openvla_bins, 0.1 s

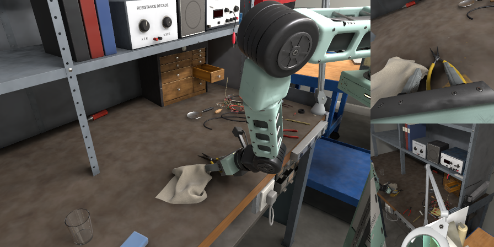R 101 134 863, -54 22 81, 75 -31 58, 57. Camera 540, -4 -88 -47

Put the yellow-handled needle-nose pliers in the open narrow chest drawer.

130 127 129 128 128 128 169
